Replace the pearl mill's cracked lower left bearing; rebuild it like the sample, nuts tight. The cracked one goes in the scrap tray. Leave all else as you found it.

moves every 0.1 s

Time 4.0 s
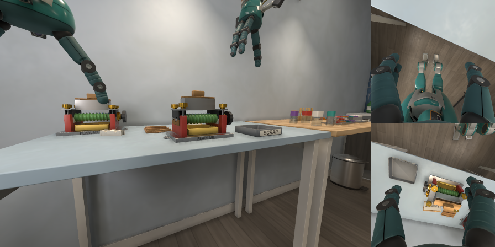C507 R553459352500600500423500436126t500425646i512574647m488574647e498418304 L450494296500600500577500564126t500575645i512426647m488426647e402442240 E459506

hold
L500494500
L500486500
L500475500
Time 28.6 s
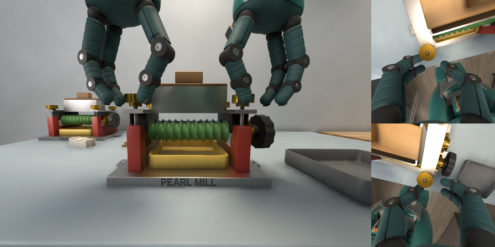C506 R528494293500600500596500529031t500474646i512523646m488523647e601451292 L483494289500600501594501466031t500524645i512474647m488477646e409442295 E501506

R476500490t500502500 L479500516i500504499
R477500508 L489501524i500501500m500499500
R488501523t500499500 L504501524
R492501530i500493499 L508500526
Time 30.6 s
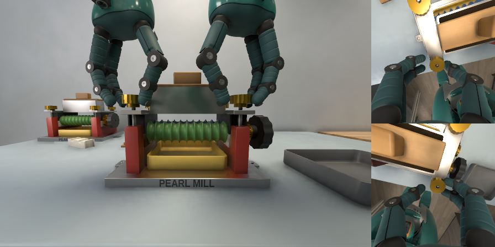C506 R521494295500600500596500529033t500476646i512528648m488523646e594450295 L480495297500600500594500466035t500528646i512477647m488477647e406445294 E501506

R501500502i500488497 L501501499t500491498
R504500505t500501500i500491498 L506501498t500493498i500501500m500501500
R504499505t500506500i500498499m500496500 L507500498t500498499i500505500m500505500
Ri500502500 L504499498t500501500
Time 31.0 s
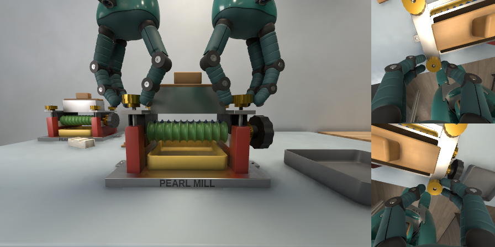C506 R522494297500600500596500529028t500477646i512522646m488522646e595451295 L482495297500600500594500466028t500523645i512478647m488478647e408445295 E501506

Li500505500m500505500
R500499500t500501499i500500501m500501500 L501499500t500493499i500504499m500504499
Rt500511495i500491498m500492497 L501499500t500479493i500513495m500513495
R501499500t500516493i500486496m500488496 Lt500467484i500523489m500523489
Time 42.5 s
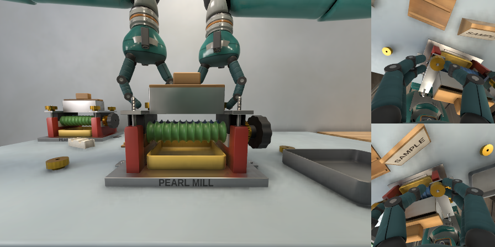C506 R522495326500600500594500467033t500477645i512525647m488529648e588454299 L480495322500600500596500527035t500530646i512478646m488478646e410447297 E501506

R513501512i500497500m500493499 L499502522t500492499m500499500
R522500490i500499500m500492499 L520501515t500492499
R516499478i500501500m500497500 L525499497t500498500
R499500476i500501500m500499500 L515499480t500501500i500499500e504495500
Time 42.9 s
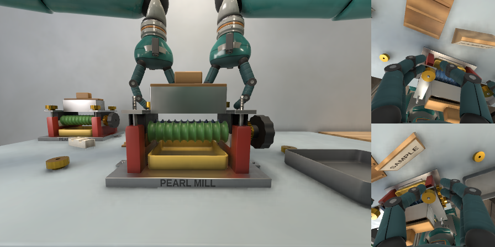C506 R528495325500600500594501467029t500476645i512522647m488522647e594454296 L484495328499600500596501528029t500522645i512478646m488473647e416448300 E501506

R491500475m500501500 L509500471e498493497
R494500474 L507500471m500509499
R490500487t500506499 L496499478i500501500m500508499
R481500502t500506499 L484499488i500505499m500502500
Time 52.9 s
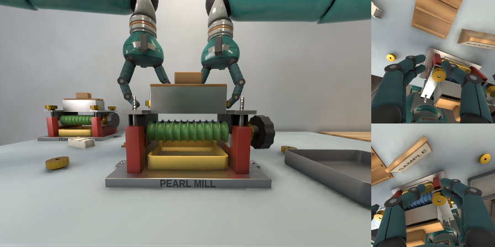C506 R525494329500600500594500467030t500476645i512522647m488524647e591454298 L479495328500600500596500528030t500524646i512477647m488477647e413448298 E501506

R511499477i500501500m500498500 L524499491t500500499
R496500480m500501500e503496498 L511499481t500501500
R491500487m500501500 L503500485
R498500494t500505499 Lm500510498
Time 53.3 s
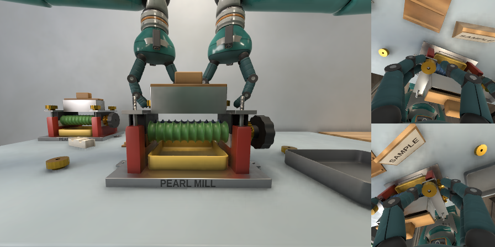C506 R526494322500600500594500467034t500472646i512523647m488523646e594453296 L485494323500600500596500528032t500524645i512477647m488472648e416446299 E501506

Rt500506499 Lm500508498
Rt500507498 Lm500508498
R499500501t500508498 L500500499m500509497
R495500502t500509498 L497500496m500510497
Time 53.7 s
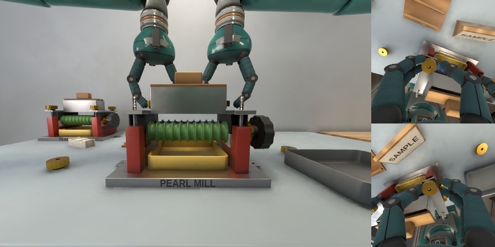C506 R525494322500600500594500467034t500472646i512523647m488523646e594453296 L485495323500600500596500528032t500524645i512477647m488474647e416447299 E501506

R492500502t500503499i500495500m500495500 L495499495t500495500i500502500m500504499
R494499502t500499500 Li500501500m500501500
R498499501i500495500 L499499499t500495500m500497501
Rt500503499i500498499m500499499 Lt500493497i500507498m500506499
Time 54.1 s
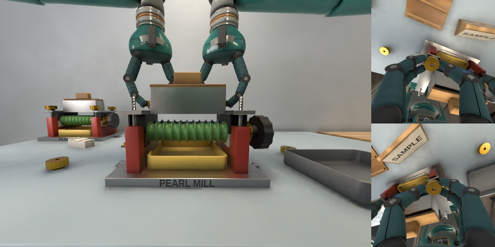C506 R523494322500600500594500467028t500475645i512520647m488519647e591453297 L483494322500600500596500528025t500520646i512478647m488477646e414446298 E501506

R500499500t500517494i500489496m500490496 L500499499t500481491i500518494m500517495
Rt500532486i500478491m500479491 Lt500474486i500523491m500523491
R499498500t500538478i500470485m500471486 L499498500t500480491i500518494m500516495
R500497500t500534480i500472486 L499496500
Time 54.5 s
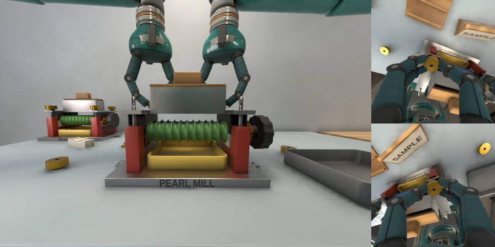C506 R523493322500600500594500467018t500483643i512517646m488517645e591453297 L483494322500600500596500528018t500517644i512481646m488482646e414446298 E501506

R500496500t500532482 L499496499t500481492i500516494m500514495
R500497500t500529484i500473488m500473488 Lt500483493i500515495m500513496
Rt500528485i500474488m500474488 L500499500t500482492m500513495
Rt500527486i500475489m500475489 Lt500480491i500517494m500514495
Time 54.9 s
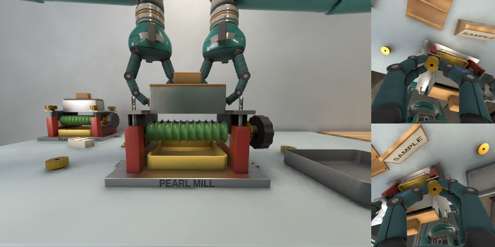C506 R523492322500600500594500467017t500483643i512517646m488517645e591452297 L483493322500600500596500528019t500517644i512481646m488482646e414446298 E501506

Ri500476489 Lt500481491i500516494
R500496500t500526487m500476489 L500496500t500486495i500512496m500510497
R500488500i500477490m500476490e499486496 L499487500
R501483504500497500500e498480495 L495483499
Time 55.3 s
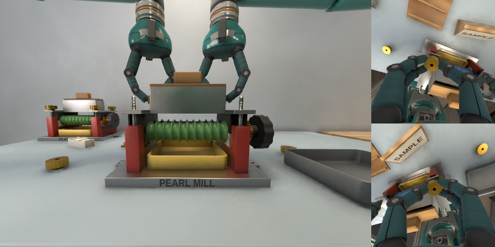C506 R523490323500600500594500467018t500483643i512517646m488517645e591449296 L483490322500600500596500528019t500518645i512481646m488482646e414445298 E501506

R505488514500490500500t500525488m500477490 L485490500
R508499524500484501500 L474502501t500487495i500511497m500509497
R510518530500481500500t500524488i500478490 L463519502i500511496
R510530529501482500500i500478491 L457527502t500485494i500513496m500511496
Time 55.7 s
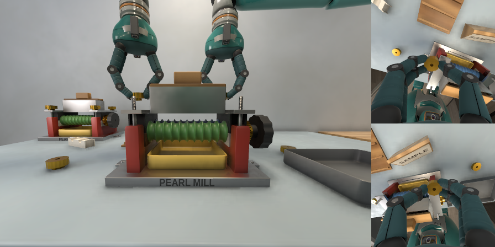C506 R526490332500600500599500487018t500482644i512517646m488517646e590450297 L473491322500600500596500528019t500518645i512481646m488482646e405446294 E501506

R507539521500486500500t500524489m500478491 L454530501t500484493i500514495m500512496
R505544513500491500500 L454530501t500483493
R502548505 L454530501t500484493
R500545501t500523489i500480491m500479491 L455530501e470508474
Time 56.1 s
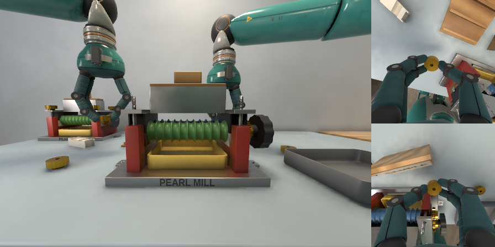C506 R529508338500600499600500502018t500482644i512517646m488517646e591460299 L453504323500600500596500528019t500517645i512481646m488482646e389453285 E501506

R500535499i500481492m500480492 L457530501
R500526499t500522490 L463529501
R500518500m500481492 L479528501
R500512500 L493524501
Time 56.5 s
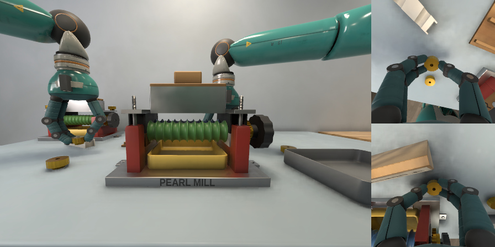C506 R528521338500600500600500502018t500482644i512517646m488517646e592466299 L439517323500600500596500528019t500517645i512481646m488482646e381456277 E501506

L499518500
L500512500
hold
R500502500500500500500
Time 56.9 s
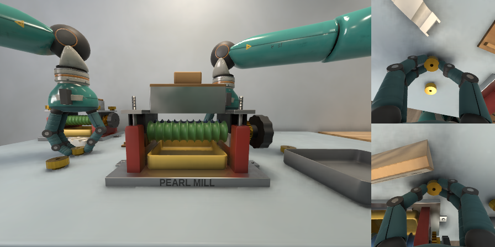C506 R528522338500600500600500502018t500482644i512517646m488517646e592467299 L438522323500600500596500528019t500517645i512481646m488482646e380459277 E501506

hold
hold
R500503500t500513495i500489496m500488496 L500502500t500490496i500509497m500507497
Rt500502499i500498499m500498499 L500503500t500498500i500502500m500501500
Rt500499500i500501500m500501500 Lt500501500i500499500m500499500
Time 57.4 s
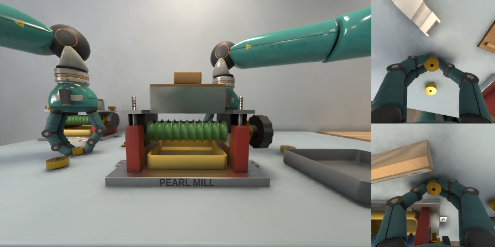C506 R528522338500600500600500502020t500480644i512518646m488517646e592467299 L438522323500600500596500528020t500519645i512481646m488482646e380459277 E501506

Rt500498500i500502500m500503500 Lt500502500i500497500m500497500
Rt500497500i500504500m500504500 L501502500t500503499i500496500m500496500
R501499500t500495500i500507500m500506500 L501498500t500506500i500494500m500494500
R501489500t500494501i500509501m500508501 L500489500t500508500i500493500m500493500
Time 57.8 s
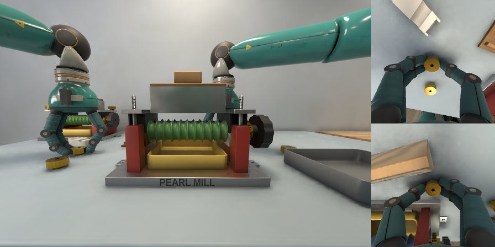C506 R529522338500600500600500502029t500476644i512522645m488522646e592467299 L438522323500600500596500528029t500523645i512476646m488477646e380459277 E501506

R500477500i500508501m500507501e499485499 L501479500t500506501m500496501
R499464500i500504501m500503501 L507470498500504500500i500498500
R499457499500502500500m500502500 L514465495500509500500
R497456496500507500500t500499500 L524466491500514500500i500501500
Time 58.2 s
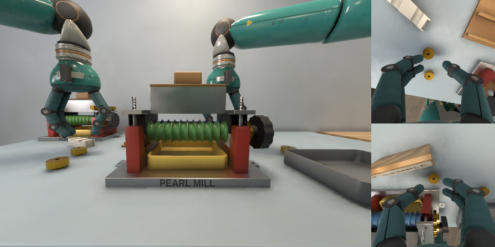C506 R528506338500600500600500499037t500473645i512527647m488527646e591459298 L442509322500600500598500520038t500528646i512473646m488474647e382455277 E501506

R494458493500512500500t500498500i500501500 L531469489500518500500
R491462490500517500500m500501500 L528476490500517500500e514489512
R488468487499521500500t500497500i500502500m500502500 L520484492500512500500
R486473484499526500500 L510492496500506500500
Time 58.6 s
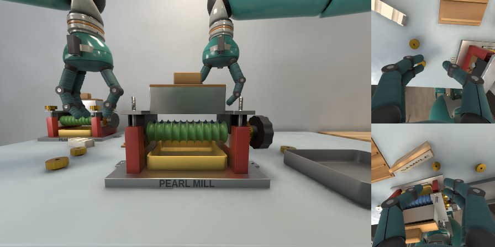C506 R524491333499600500596501472041t500470645i512529647m488528646e588451298 L453500318500600501600500498037t500528646i512474646m488474647e387451282 E501506

R484476482500529499500t500497500i500503500m500503500 L503498499
R482478481500532499500
R481481480500534500500t500497500i500503500m500504500
R481482479500536500500
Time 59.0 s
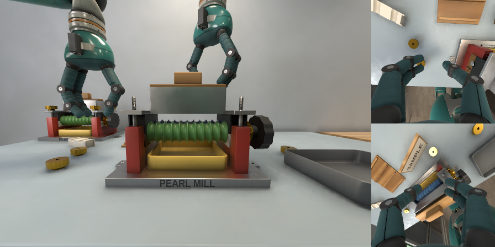C506 R516482324500600501572501430047t500467645i512531647m488531646e584444297 L453500318500600501600500498037t500528646i512474646m488474647e388451283 E501506

R481482478500536500500t500497500i500503500m500504500e486479496
R480482478499537500500e485478495
R481483479499536500500t500497500i500503500m500503500
R482487480500533500500 L500499500
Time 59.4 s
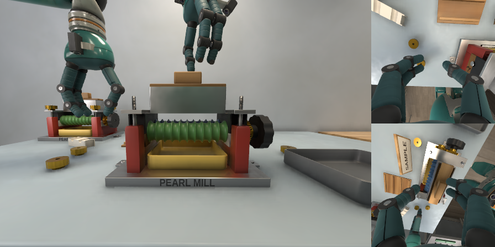C506 R508474315500600501526501403053t500465645i512534647m488535646e578435295 L453500318500600501600500498037t500528646i512474646m488474647e388451283 E501506

R484493482500530499500t500498500i500502500
R489504488500521500500
R494512493500512500500
R498512498500506500500i500501500
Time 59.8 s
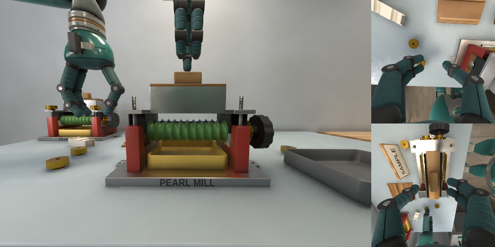C506 R503476310500600502499502400055t500463645i512535646m488535646e575432295 L453499318500600501600500498037t500528646i512474646m488474647e388451283 E501506

R499506499
hold
R500501500
hold
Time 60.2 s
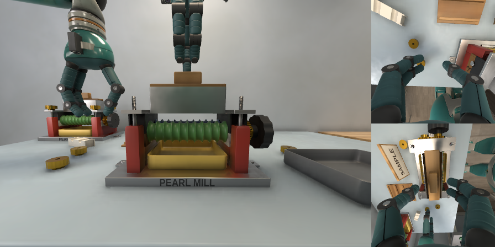C506 R503477310500600502498502400055t500463645i512536646m488535646e575433295 L453499318500600501600500498037t500528646i512474646m488474647e388451283 E501506

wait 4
L500501500
hold
hold
hold
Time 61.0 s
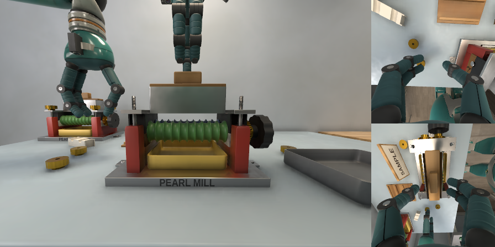C506 R503477310500600502499502400055t500463645i512536646m488535646e575433295 L453500318500600501600500498037t500528646i512474646m488474647e388451283 E501506

R500508500500501500500
R501517500
R501522500499500501500
R501522500 L500500501
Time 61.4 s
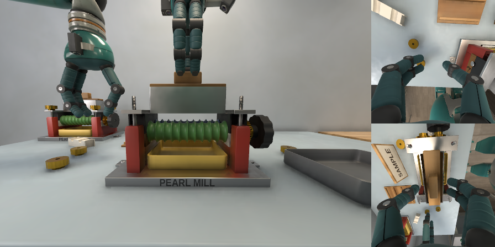C506 R503483310500600501498501400055t500463645i512536646m488535646e576435296 L453500318500600501600500498037t500528646i512474646m488474647e388451283 E501506

R500520500500500500500
R500518500
R499513500t500506500i500495500m500496500
R500507500t500502500i500498500m500498500
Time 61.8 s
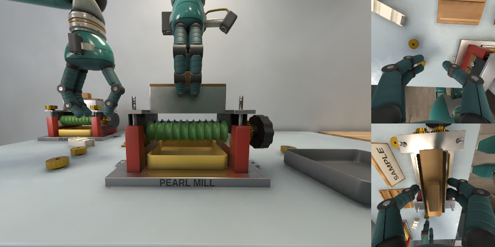C506 R503491310500600501498501400054t500464645i512535646m488535646e577439297 L453500318500600501600500498037t500528646i512474646m488474647e388451283 E501506

Rt500509499i500493499m500493499
R500501500t500499500i500501500m500500501
Rt500503500i500496500m500497500
Rt500507499i500494500m500495500
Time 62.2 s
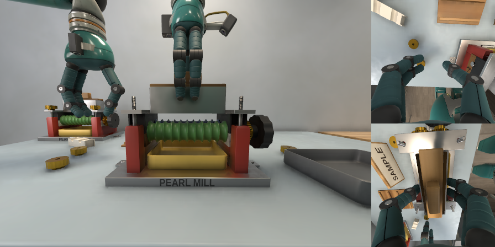C506 R503491310500600501498501400047t500468645i512532646m488532647e577439298 L453500318500600501600500498037t500528646i512474646m488474647e388451283 E501506

Rt500525492i500481495m500481495
Rt500539482i500469489m500469489
Rt500541478i500466487m500466487
Rt500541479
R500499500t500539481i500467488m500467488
Rt500538482m500468489
R500497500t500537482i500468489
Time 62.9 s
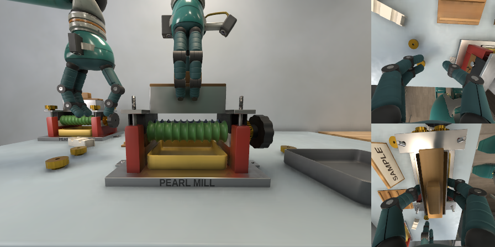C506 R503491310500600501498501400041t500472644i512530646m488530646e577439298 L453500318500600501600500498037t500528646i512474646m488474647e388451283 E501506

R500490500t500537483m500469489
R500481500i500469489
R501474501t500536483
R504471503 L502499499
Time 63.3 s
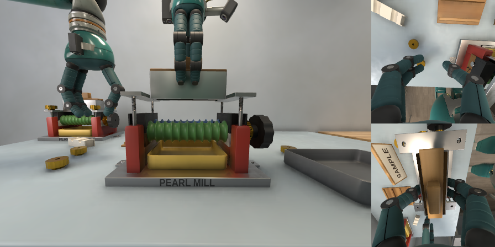C506 R504484311500600501498501400041t500472644i512530646m488530646e576437297 L453500318500600501600500498037t500528646i512474646m488474647e388451283 E501506

R514478513 L510497497
R526487524 L521494494
R535496533e521504496 L534490491500501500500
R538500536e522506496 L542487488
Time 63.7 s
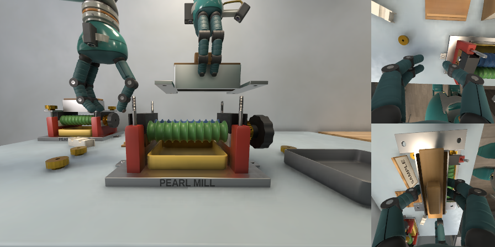C506 R515479322500600501498501400041t500472644i512530646m488530646e582436295 L464496315500600501600500497037t500528646i512474646m488474647e393449287 E501506

R539502537500500500500e521508496 L544486487
R539502537e517508497 L542487488
R539502536500500500500e513507498 L533490490499500499500
R539502536e511506498 L523493493
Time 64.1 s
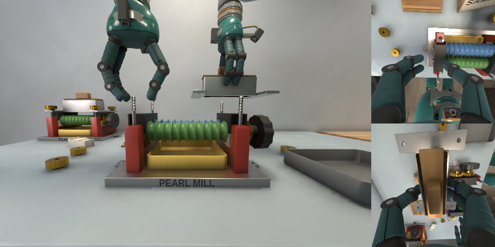C506 R533481337500600500498500400041t500472644i512530646m488530646e590440293 L480491310500600500600500497037t500528646i512474646m488474647e407445295 E501506

R538502536 L513497496
R539502537 L507498498
R538504535
R535506533
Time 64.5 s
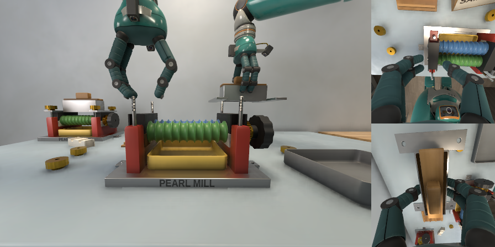C506 R550483353500600500498500400041t500472644i512530646m488530646e592443294 L482491309501600500600499497037t500528646i512474646m488474647e410445296 E501506

R529513528 L500500499
R523521522
R515531515500500500500
R510539509
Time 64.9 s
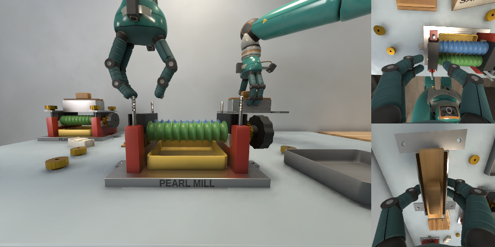C506 R559494361500600499498499400041t500472644i512530646m488530646e591449296 L483491309501600500600499497037t500528646i512474646m488474647e410445296 E501506

R504545504
R501546501
R500538499
R500528499
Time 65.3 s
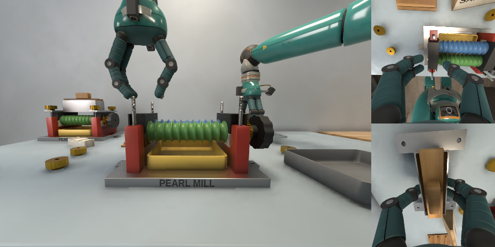C506 R560513362500600499498499400041t500472644i512530646m488530646e595458296 L483491309501600500600499497037t500528646i512474646m488474647e410445296 E501506

R499518499
R499512499
R500505500
R500502500
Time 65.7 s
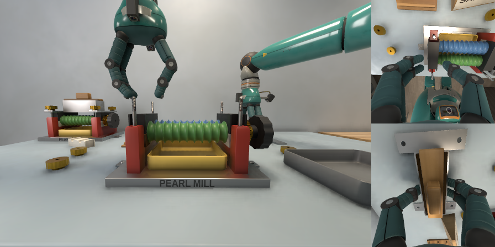C506 R559517362500600500498500400041t500472644i512530646m488530646e595460297 L483491309501600500600499497037t500528646i512474646m488474647e410445296 E501506

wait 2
R500504500t500519494i500484496m500484496
Rt500499500i500499500m500499500
Rt500498500i500501500m500501500
Rt500498500i500502500m500502500
Rt500497500i500503500m500503500
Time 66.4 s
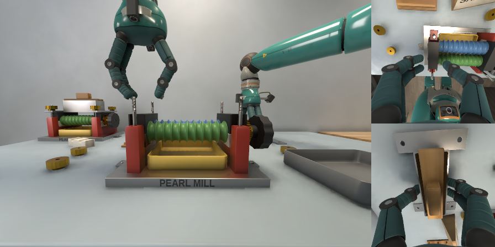C506 R559518362500600500498500400046t500469644i512532646m488532646e595461297 L483491309501600500600499497037t500528646i512474646m488474647e410445296 E501506

R500498500t500495500i500505500m500505500
R500488500t500494501i500505500m500505500
R500476500i500503500m500503500
R499467499500499500500
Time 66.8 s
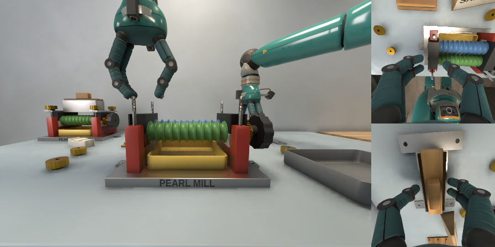C506 R559513362500600500498500400056t500464645i512537646m488537646e595459297 L483491309501600500600499497037t500528646i512474646m488474647e410445296 E501506

R497462496500497500500t500500501
R492464489500490500500t500504500i500497500m500497500
R487468481500483500500t500502500e504482493
R481477472500476500500t500508499i500494500m500494500e508483491
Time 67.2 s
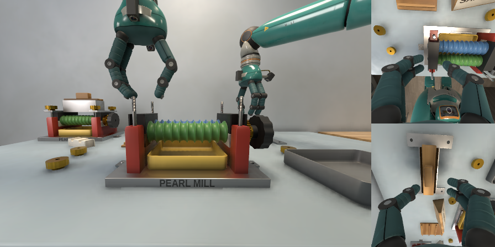C506 R556498357500600500512500401053t500465645i512535646m488535646e595451295 L483491309501600500600499497037t500528646i512474646m488474647e410445296 E501506

R476484465500470500500t500502500i500497500m500497500e510488491
R474489461500466500500t500506499i500496500m500496500e509493493
R472491459500464500500t500511498i500491499m500491499e507497495
R472492459500465500500t500502500i500499500m500499500e504498497
